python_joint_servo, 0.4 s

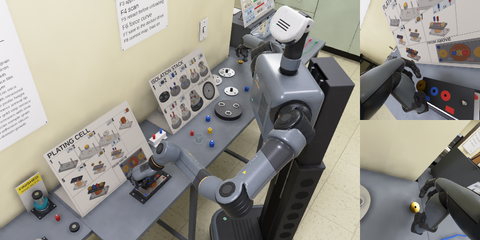R joints -41 51 47 49 69 -38 -1, -41 -883 36, 0 0 -100, 25 -97 0, 24, tips 17 19 108, 26 74 109, 6 44 75, -13 40 67. L joints 53 49 -81 104 24 -65 90, 590 94 66, 0 -1 -100, -100 -9 0, 22, tips 17 -20 108, 26 -73 109, 6 -44 75, -13 -40 66. Torso joints 755. Base. Camera 505 948 1167, -6 -74 -67, -100 8 0
right.servo_j([-0.714, 0.889, 0.815, 0.858, 1.205, -0.666, -0.016])
right.gripper.move(0.024)
right.move_thumb(0.017, 0.019, 0.108)
right.move_index(0.026, 0.074, 0.109)
right.move_middle(0.006, 0.044, 0.075)
right.move_ring(-0.013, 0.040, 0.067)
left.servo_j([0.928, 0.853, -1.409, 1.815, 0.415, -1.138, 1.577])
left.gripper.move(0.022)
left.move_thumb(0.017, -0.020, 0.108)
left.move_index(0.026, -0.073, 0.109)
left.move_middle(0.006, -0.044, 0.075)
left.move_ring(-0.013, -0.040, 0.066)
torso.move(0.755)
base.move(0.000, 0.000, 0.000)

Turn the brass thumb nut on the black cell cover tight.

right.servo_j([-0.716, 0.889, 0.816, 0.862, 1.204, -0.667, -0.014])
right.gripper.move(0.023)
right.move_middle(0.006, 0.044, 0.074)
right.move_ring(-0.013, 0.040, 0.066)
left.servo_j([0.921, 0.578, -1.307, 1.625, 0.491, -1.693, 2.098])
left.move_thumb(0.017, -0.020, 0.107)
left.move_middle(0.006, -0.044, 0.074)
torso.move(0.754)
